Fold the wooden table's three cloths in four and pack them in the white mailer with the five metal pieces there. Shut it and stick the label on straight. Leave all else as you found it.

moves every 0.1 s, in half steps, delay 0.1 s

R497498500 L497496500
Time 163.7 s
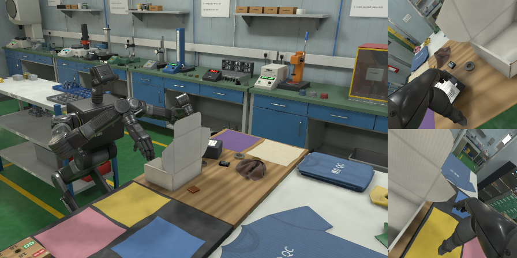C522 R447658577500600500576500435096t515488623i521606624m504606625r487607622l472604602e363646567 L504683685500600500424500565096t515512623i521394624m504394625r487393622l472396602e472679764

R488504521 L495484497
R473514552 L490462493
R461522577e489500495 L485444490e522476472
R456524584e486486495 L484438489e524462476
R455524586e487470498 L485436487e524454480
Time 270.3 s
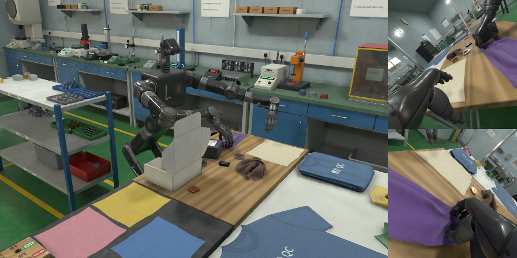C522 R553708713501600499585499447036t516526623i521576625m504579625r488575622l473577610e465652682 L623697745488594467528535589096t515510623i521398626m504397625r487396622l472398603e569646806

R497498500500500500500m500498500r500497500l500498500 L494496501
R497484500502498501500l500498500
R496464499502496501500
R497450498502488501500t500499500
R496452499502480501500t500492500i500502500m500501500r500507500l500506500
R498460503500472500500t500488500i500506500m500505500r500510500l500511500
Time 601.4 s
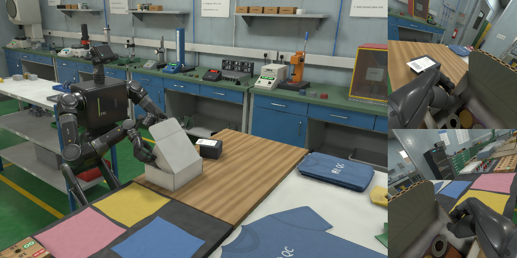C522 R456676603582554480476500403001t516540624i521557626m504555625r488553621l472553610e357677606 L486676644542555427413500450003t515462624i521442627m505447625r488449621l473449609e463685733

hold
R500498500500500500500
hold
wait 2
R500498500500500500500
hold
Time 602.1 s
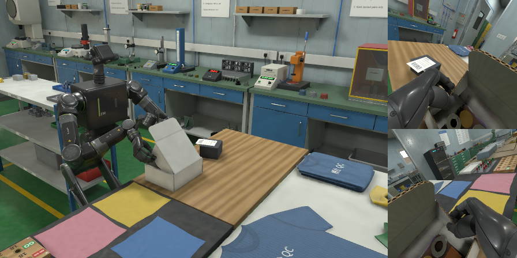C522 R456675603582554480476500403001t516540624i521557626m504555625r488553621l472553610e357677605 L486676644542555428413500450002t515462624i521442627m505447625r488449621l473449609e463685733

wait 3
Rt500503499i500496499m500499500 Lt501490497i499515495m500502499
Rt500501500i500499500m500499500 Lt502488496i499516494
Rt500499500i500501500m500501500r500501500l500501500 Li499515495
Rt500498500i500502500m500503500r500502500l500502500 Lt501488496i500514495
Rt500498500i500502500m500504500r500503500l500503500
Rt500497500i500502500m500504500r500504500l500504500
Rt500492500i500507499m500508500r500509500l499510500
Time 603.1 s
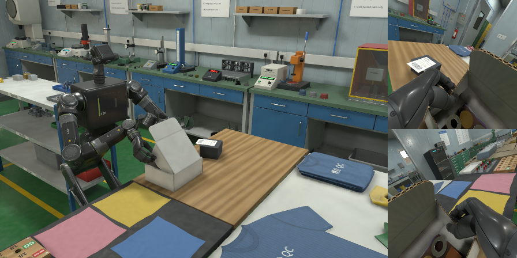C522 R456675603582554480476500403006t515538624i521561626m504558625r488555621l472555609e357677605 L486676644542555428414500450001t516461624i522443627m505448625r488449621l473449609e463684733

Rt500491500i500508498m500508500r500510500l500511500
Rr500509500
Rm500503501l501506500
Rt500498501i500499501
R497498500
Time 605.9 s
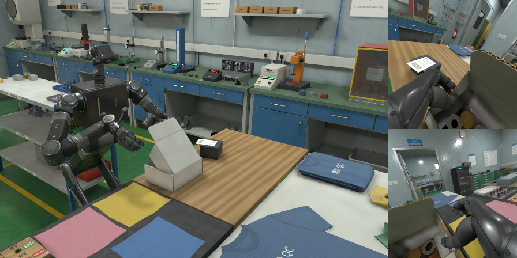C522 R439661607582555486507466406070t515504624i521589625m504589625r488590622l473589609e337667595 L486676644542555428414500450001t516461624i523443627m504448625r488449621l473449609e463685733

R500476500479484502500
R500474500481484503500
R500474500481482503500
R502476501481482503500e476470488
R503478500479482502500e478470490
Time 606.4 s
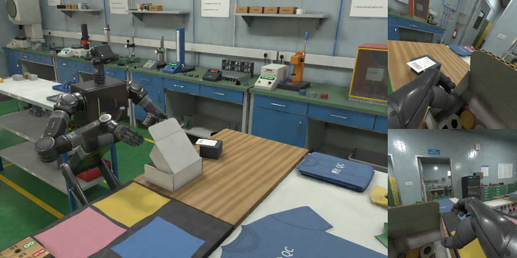C522 R440656607582556488521451415070t515504624i521589625m504589625r488590622l473589609e331662592 L486676644542555428414500450001t516461624i523443627m504448625r488449621l473449609e463685733

R504478501479484502500
R504480501481484503500
R503480502479482505500
R506484502479482505500
R511484505479482502500
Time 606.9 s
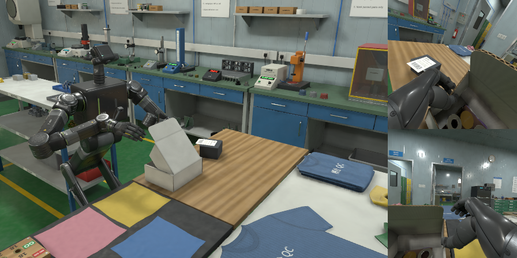C522 R441650607582557491535438430070t515504624i521589625m504589625r488590622l473589609e326655590 L486676644542555428414500450001t516461624i523443627m504448625r488449621l473449609e463685733

R518486510481484503500
R526486518481484503500
R536488525481482503500
R540490533479482502500
R541494536479484502500e540492499
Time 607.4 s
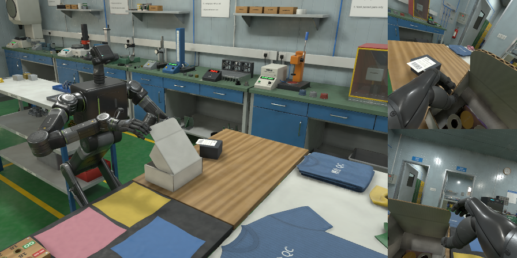C522 R446648610581558492545430445070t515504624i521589625m504589625r488590622l473589609e328653589 L486676644542555428414500450001t516461624i523443627m504448625r488449621l473449609e463685733

R540496545483486503500
R537498548489490502500
R531502546492492501500
R524504536 Lt500490497i497515494m499500500
R512502521497498500500
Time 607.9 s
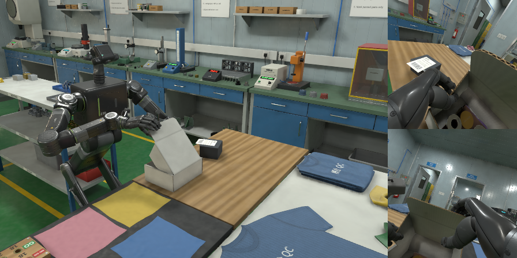C522 R456648620580559493552425460070t515504624i521589625m504589625r488590622l473589609e339653589 L486676644542555428414500450000t516461624i523443627m504448625r488449621l473449609e463684733

R505500511
hold
hold
hold
R496498502
R492500504
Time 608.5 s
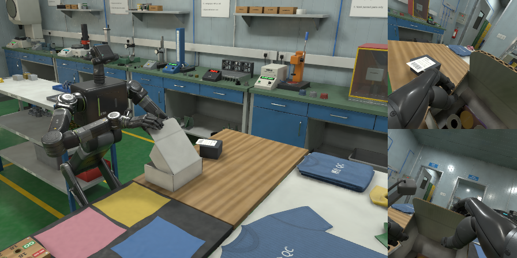C522 R458648623580559493553424461070t515504624i521589625m504589625r488590622l473589609e343654590 L486676644542555428413500450001t515461624i520443626m503448625r488449621l473449609e463684733

R489502505498500499500
R488504506
R490504508500500497500
R489504509
R488504506
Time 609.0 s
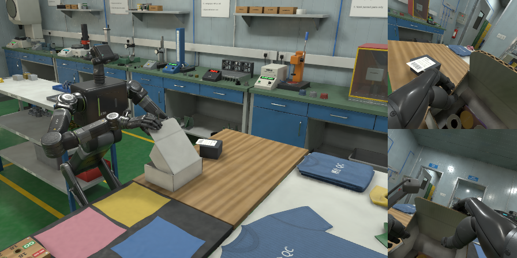C522 R456649624581558493552424462070t515504624i521589625m504589625r488590622l473589609e341655590 L486676644542555428413500450001t515461624i520443626m503448625r488449621l473449609e463684734

R488504506498502499500l500501500
R490506508497502498500
R491508509496500495500e494508501
R490510508496500495500l501499501
R491510506496500495500
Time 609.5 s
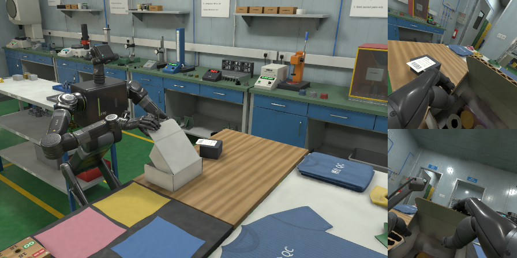C522 R454651625582556492550422463070t515504624i521589625m504589625r488590622l472591608e340657591 L486677644542555428413500450001t515461624i520444626m503448625r488449621l473449609e463685734

R493512507496500495500l501499500
R494512505496500495500l500501500
R493512507497500493500
R493512507497500493500
R494512505496500492500
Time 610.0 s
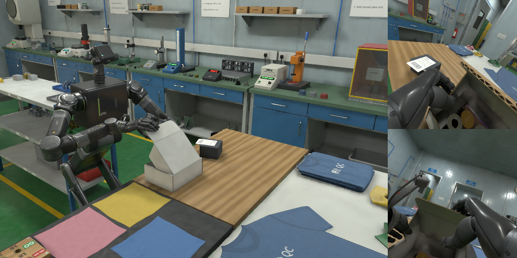C522 R452654626585552490546418466070t515504624i521589625m504589625r488590622l473592608e338661592 L486677644542555428413500450001t514461624i520444626m503447625r488449621l473449609e462685734

R494514505495500494500
R495514504496500492500l499500500
R495514504497500493500
R495514504497500493500
R495516504497500493500l499499500
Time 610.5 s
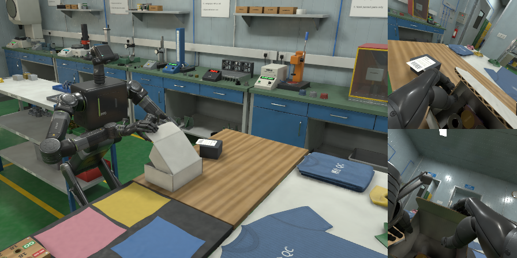C522 R451656627587547488542415469070t515504624i521589625m504589625r488590622l473593608e336665593 L486677644542555428413500450001t514461624i520444626m503447625r488449621l473449609e462685734

R498516503497500493500
R498516503497500493500
R499516502497500493500l499500500
R499518502497500493500
R499516502497500493500
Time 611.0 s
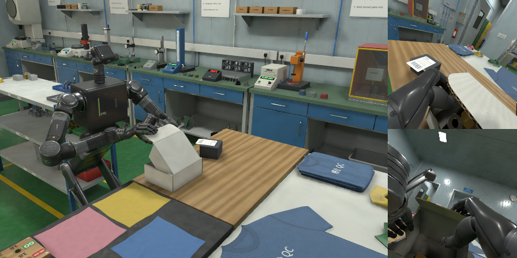C522 R451660627590542486537411473070t515504624i521589625m504589625r488590622l473590609e334670596 L486677644542555428413500450001t514461624i520444626m503447625r488449621l473449609e462685734

R499516502496500495500l499501500
R500516500497500493500l499501500e498510506
R500516500497500493500l499501500
R500516500497500493500l499500500
R500518500496500495500r499499500
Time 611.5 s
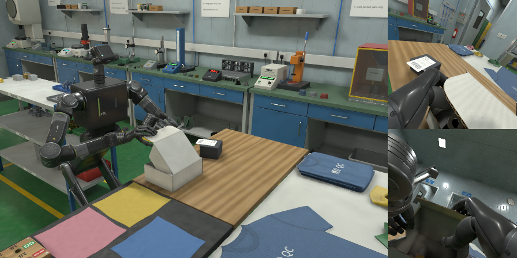C522 R451662627592537485533409476070t515504624i521589625m504590625r488591621l472593608e333672597 L486677644542555428413500450001t514461624i520444626m503447625r488449621l473449609e462685734

R501518498496500495500
R503516500497500493500r499497500
R503512500i500500501m501497501l500499500
R501510498500500497500
Rr500496501
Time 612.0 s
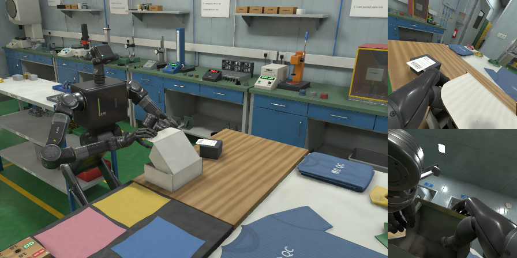C522 R451665627593532483528406479071t515504624i521590625m504591625r487592621l472591608e332675599 L486677644542555428413500450001t514461624i520444626m503447625r488449621l473449609e462685734

Rm500496500r500495501l501499501
Rm500495500l501498501
Rr500494500l501499501
Rl500501500
hold
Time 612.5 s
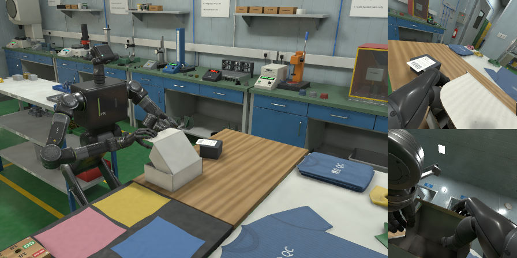C522 R451665627594531483528406479070t515504624i521590626m504590626r488591622l473590609e332675599 L486677644542555428413500450001t514461624i520444626m503447625r488449621l473449609e462685734

hold
Rm499496499r500495500 Lt501493498i500510497
Lt500498499i500503499
Lt500501500i500499500m500499500r500499500l500499500
R500502500 Lt500501500i500499500m500498500r500498500l500498500
Lt500502500i500499500m500497500r500497500l500497500
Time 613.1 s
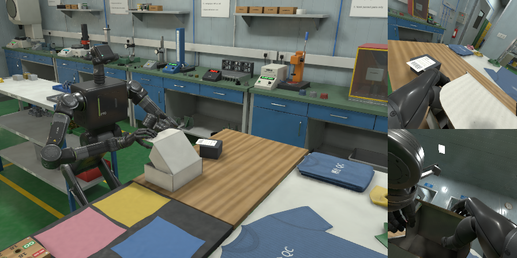C522 R451665627594531483528406479070t515504624i521590626m504588625r488589621l473592608e332675599 L486677644541555428413500450002t514462624i520442627m503447625r488449621l473449609e462685734

Rm500498500r499497501 Lt500503500i500499499m500497500r500497500l500497500
Lt500507500i500494499m500493500r500491500l499492500
Rm500499501 Lt501510500i500489498m500490500r500491500l500486500
Lt501507500i501492498m500491500r500490501
Rm500500501r500498500 Li501495498m501493500r500493501l500491500
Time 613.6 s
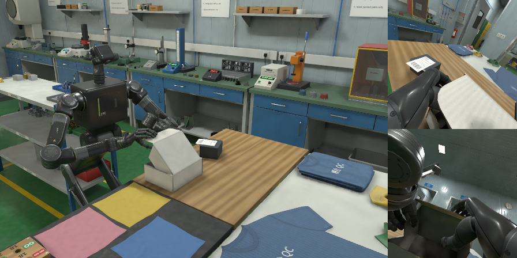C522 R451665627594531483528406479069t515504624i521590626m504588625r487589622l473592608e332675599 L486676644541555427413500451017t514469624i520435626m503439625r488441621l472440609e463685734

Rr500499500 Lt500501500i501501500m501498500l500496500
Li500503501
Rm500501500r500499500 Lr500499500
Rr500499500
Rm500501499r500500499
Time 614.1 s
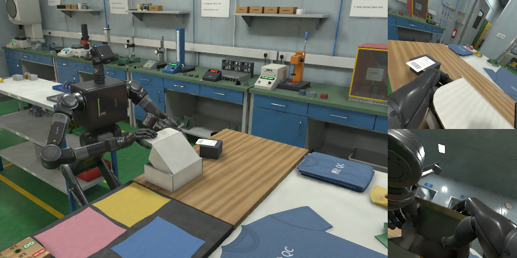C522 R451665627593532483528406479070t515504624i521590626m504588626r487588622l473592608e332675599 L486677644541555427413500451024t515473624i521433625m504433625r488434622l472431609e463685733

Rr500500499
Rr500501500
Rr500500501l499499500
L495498507
L488498514
Rl500499501 L481498523
Rr500499500 L477498533
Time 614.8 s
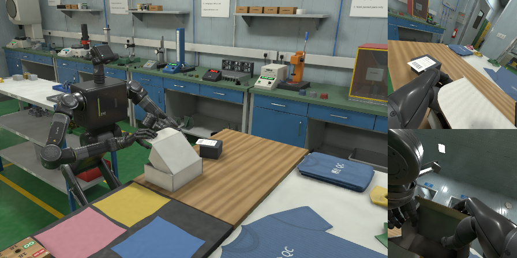C522 R451666627593532483528406479070t515504624i521590626m504590625r487590622l472591608e332675599 L485677645541555427413500451024t515473624i521433625m504434625r488433622l472431609e462685734

Rm500499501 L478498538
L480498542
L489498541501502498500e506500533
L497498539504506498500e511494540
L508494537507508497500e517488546
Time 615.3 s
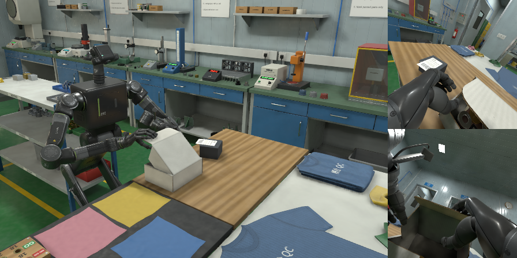C522 R451666627593532483528406479070t515504624i521590626m504589626r487589622l472591609e332675599 L481676654541555427413500451024t515473624i521433625m504434625r488433622l472431609e462687740

Rl500500499 L514492536507510497500
L520490538507510497500
L523488540508510496500
Rm500500499l499504499 L524486539508510496500
Rl500502500 L520486531505508496500
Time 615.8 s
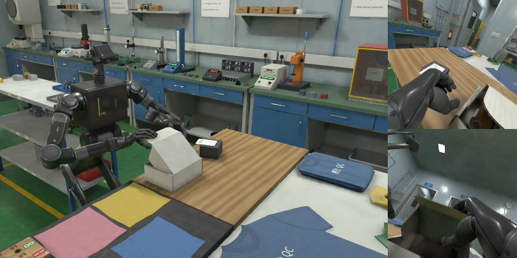C522 R451666627593532483528406479070t515504624i521590626m504590626r487590622l472591608e332675599 L485675663537559428409506459024t515473624i521433625m504434625r488433622l472431609e466684752

Rl499503500 L513490519
Rl501498501 L506494509500502500500
Rr500500499l501497501
hold
Rl501496501
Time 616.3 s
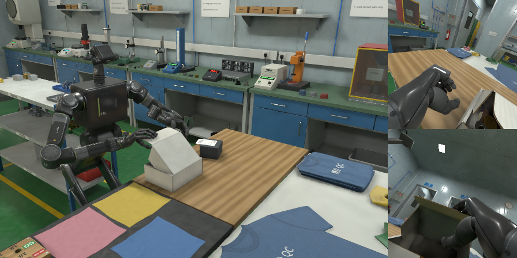C522 R451666627593532483528406479070t515504624i521590626m504589625r487590621l473592608e332675599 L487673666535559427408507462024t515473624i521433625m504434625r488433622l472431609e468682758

Rl500496501
Rr500500501l500497501
Rl500498501 L500500500
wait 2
Rl500500499
Rl500501499
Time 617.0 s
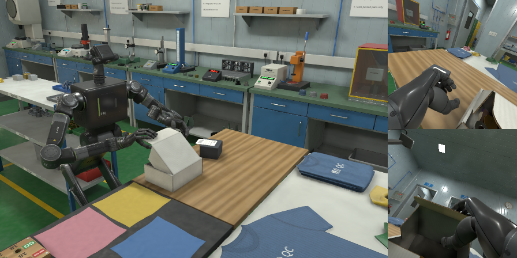C522 R451666627593532483528406479070t515504624i521590626m504589625r487590622l473589609e332675599 L487674666535559427408507462024t515473624i521433625m504434625r488433622l472431609e468682758

Rl500500499
L500498500
Rl500499501
R499498502500502500500t500505500i500497499m500495500r500496500l500497502
R499496504500504503500t500511500i500491499m500489500r500490500l500497501
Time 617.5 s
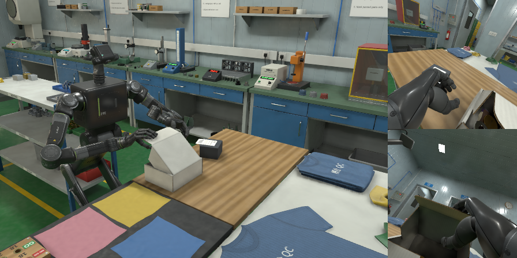C522 R451666627593532483528406479070t515504624i521590626m504589625r487590622l473589608e332675599 L487674666535559427408507462024t515473624i521433625m504434625r488433622l472431609e468682758

R498494506501508506500t500512500i500489500m500488501r500489500l500499500
R497492508500510507500t500511500i500487500m500488500r500488500l500502499
R497492508498510506500t500510500i500488500m500503500r500501500
R497492508498508506500t500509500i500488500
R498490506500508507500t500509500i500497500
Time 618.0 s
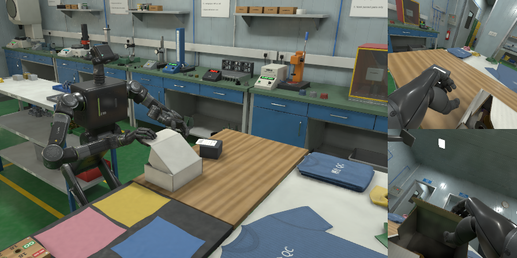C522 R451665628591536478531408477042t515518624i521575625m504577625r487578622l473586610e334675599 L487674666535559427408507462024t515473624i521433625m504434625r488433622l472431609e468682758

R498490506500510507500t500510500i500502500
R501488506498510506500t500500499i500498500m500497500r500499500l499504499
R501488506498510506500t500502499i500494499m500496500
R502486504498510506500t501508497i499488498m500492499r500498499
R502488504500510507500t501511497r500498499
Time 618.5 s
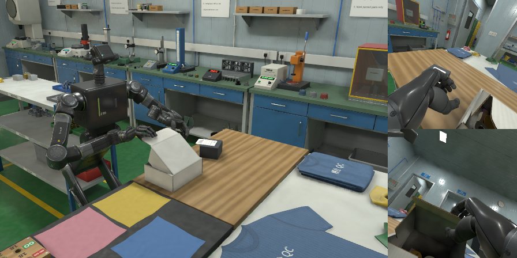C522 R451663629587540471534409475034t515527624i521571626m504582625r487582622l473589609e339676600 L487674666535559427408507462024t515473624i521433625m504434625r488433622l472431609e468682758

R502488504500510507500r500498500
R501488506500508507500t500505499i500494499m500497500r500498500
R503486507499508504500i500495499m500497500
R504484505499510504500t500502500i500496499r500498500
R503484502498510506500t500502500i500497500m500497500e532494503
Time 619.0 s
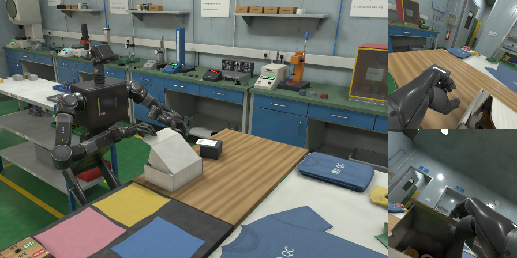C522 R452660629582545464537411473014t516538621i520561624m504574624r487579621l473590609e345676601 L487674666535559427408507462024t515473624i521433625m504434625r488433622l472431609e468682758

R503482502500510507500t500502500i500497500r500498500 Le506494502
R505482503500510507500t500502500m500498500
R505482503500510507500t499489504i501504502m500500501l500499500
R503486502498508506500t499491503m500495501r500493500l500494500
Rt499492502i500503501m500497501r500488500l500488500
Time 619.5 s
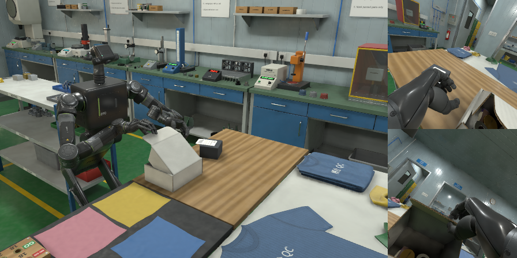C522 R453657630576549458539413470011t516539622i521558624m504571625r487577621l473590609e353675602 L487674666535559427408507462024t515473624i521433625m504434625r488433622l472431609e468681758

R499496502t500504499i500498499m500499500r500487500l500485500
Rt501511497i499494498m500499499l500484500
Rt501514496i500492498r500494500l500484500
Rt501507498i500494499
Rt501505498i500494498m500499499
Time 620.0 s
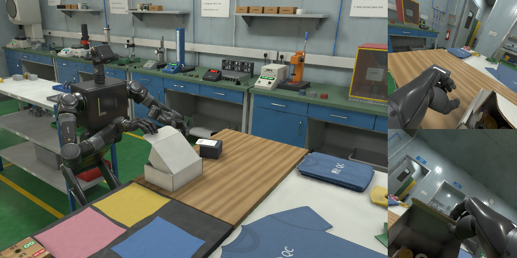C522 R453656630575550456540414470007t516541622i521558624m504568625r487563621l472568609e354675603 L487674666535559427408507462024t515473624i521433625m504434625r488433622l472431609e468681758

R497498500t501506498i500494498
Rt501507498i499493498m500498500r500499500
Rm500498500l500499500
Ri499492498m500498500r500498500l500498500
Rt501507497i500491497m500498500r500498500
Rt501508497m500498500r500498500l500498500
Rt501512495i500489496m500497499
Rt501513494i499488495
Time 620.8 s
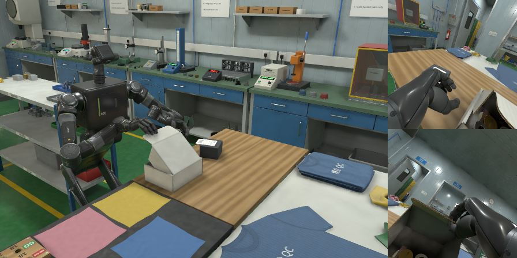C522 R453656630575550456540413470003t516543622i521557625m504564624r487559622l472560609e354675603 L487674666535559427408507462024t515473624i521433625m504434625r488433622l472431609e468681758

Rt501514494m500498499r500497499l500499500
hold
Ri499487495
hold
Rm500499500
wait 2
R497500500500500497500
R497506500498500496500
R496510502497500493500
R496514499496500492500
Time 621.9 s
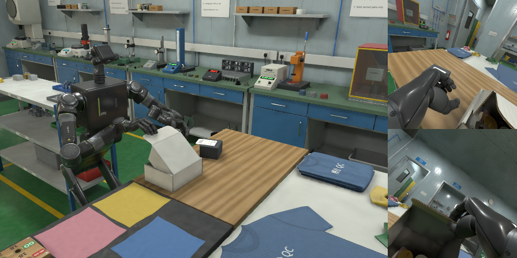C522 R453656630575548456539413470001t515543622i520557625m504561623r487558622l472559609e354676603 L487674666535559427408507462024t515473624i521433625m504434625r488433622l472431609e468681758

R497514500496498492500
R497516500494498491500
R498516499494500491500
R500518497492500490500
R502518497491500489500
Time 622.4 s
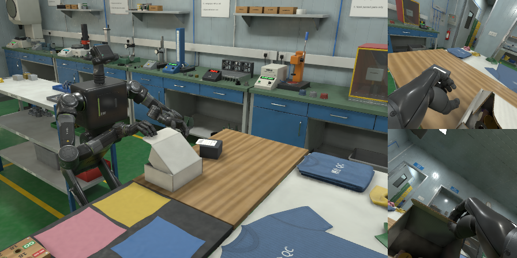C522 R452659631579541454532409475001t515543622i520557625m504561623r487558621l472559609e351678604 L487674666535559427408507462024t515473624i521433625m504434625r488433622l472431609e468681758

R503516495492500487500
R505516493492500487500
R506516492491500489500e494504501
R507518493491500489500e497502500
R509516494491500489500
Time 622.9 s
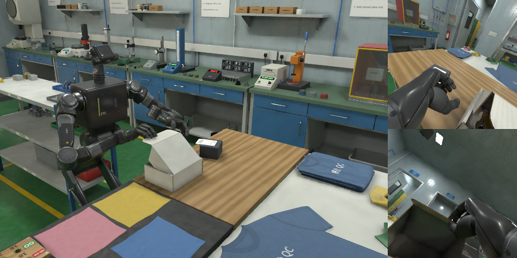C522 R453662630583529452523404482001t515543622i520557625m504561623r487558621l472559609e348681605 L487673666535559427408507462024t515473624i521433625m504434625r488433622l472431609e468681758

R509516494492500487500
R510516492491500489500
R510516492491500489500
R509514491489500488500
R509514491492500487500
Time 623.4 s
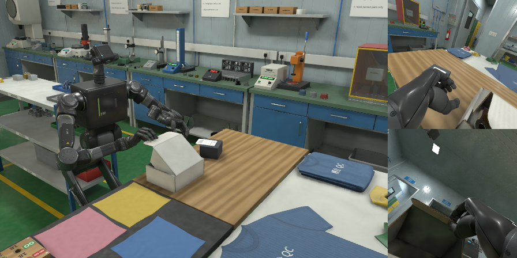C522 R454664629585516450513401490000t515543621i520557625m504561623r487558621l472559609e348682606 L487674666535559427408507462024t515473624i521433625m504434625r488433622l472431609e468681758

R511514491491500489500
R511514491491500489500
R511512491491500489500
R511512491492500490500t502513495i500486495l500499500
R510510492492500490500
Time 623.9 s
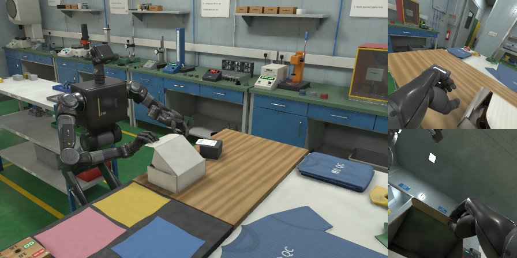C522 R456667628586503449502400498000t515544621i520557625m504561623r487558622l472559609e349683607 L487674666535559427408507462024t515473624i521433625m504434625r488433622l472431609e468681758

R510510492492500490500
R510508492494500491500i500484494m500499500
R509506491496500495500
R506504495
hold
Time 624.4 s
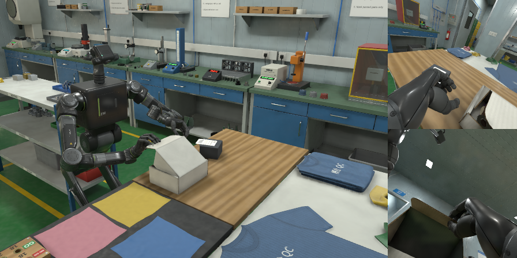C522 R458668626586493450494400504000t516544622i522557626m504560623r487558622l472558609e351684609 L487674666535559427408507462024t515473624i521433625m504434625r488433622l472431609e468681758

R501502498500500500500
hold
hold
hold
R500500500 B501500500
R498500503 B503500500
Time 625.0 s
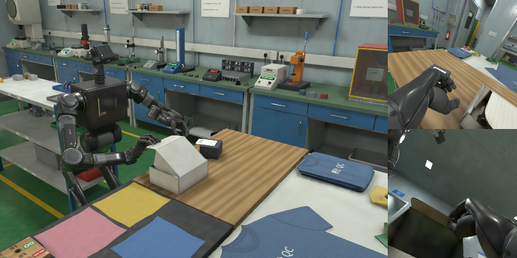C522 R458668626586493450494400504000t516544622i522557626m504560623r487558622l472558609e351684609 L487674666535559427408507462024t515473624i521433625m504434625r488433622l472431609e468681758

R494500505 B505500500
R490500508 B508500500
R485500511 B510500500
R482502515 B512500500
R481502516 B514500500
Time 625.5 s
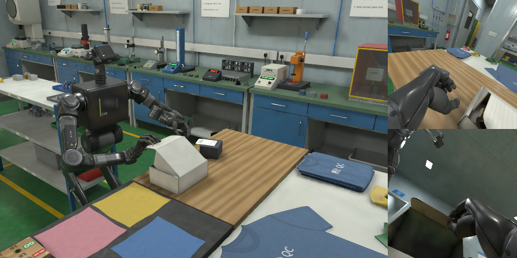C522 R458668626586493450494400504000t516544622i522557626m504560623r487558622l472558609e352684607 L490673664535559427408507462024t515473624i521433625m504434625r488433622l472431609e471681756

R477502518e493502500 B515500500
R477500518 B516500500
R476500520i498483493l500499500 B516500500
R476500520 B517500500
R476502520 B516500501
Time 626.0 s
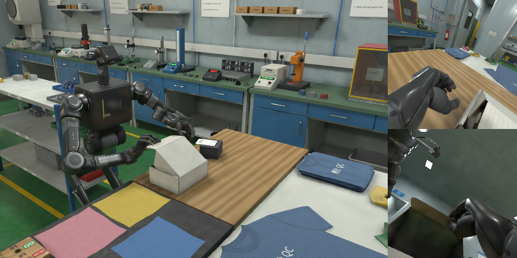C522 R458668626586493450494400504000t516544622i522557626m504560623r487558622l472558609e355685602 L496674659535559427408507462024t515473624i521433625m504434625r488433622l472431609e476681752

R477502518 B515500501
R479502517 B514500500
R481500516 B513500500
R484500513 B511500500
R488500511 B509500500
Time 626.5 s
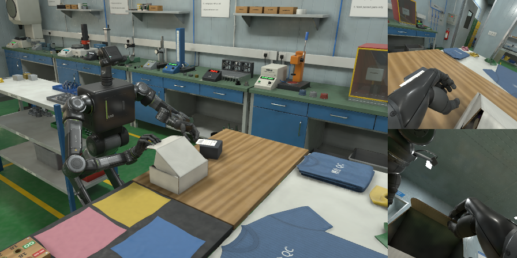C522 R458668626586493450494400504000t516544622i522557626m504560623r487558621l472557609e358687598 L502674654535559427408507461024t515473624i521433625m504434625r488433622l472431609e482681747

R490500508 B507500500
R495500504 B504500500
R499500502
hold
hold
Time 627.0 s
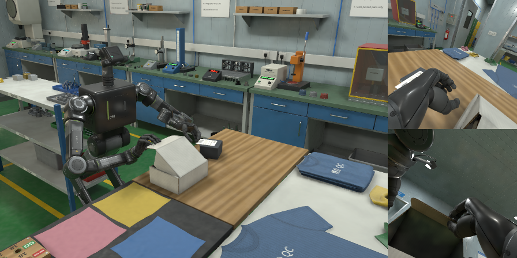C522 R458668626586493450494400504000t516544622i522557626m504560623r487558621l472557609e359688597 L504674653535559427408507461024t515473624i521433625m504434625r488433622l472431609e484681745

hold
R500498500500500500500 Li500501500r500501500
L504496498503506500500t500496500i500505500m500504500r500505500l500505500
R501498498 L507492497507512497500
R501498498 L511486495512518496500t500496500i500505500m500504500r500505500l500505500
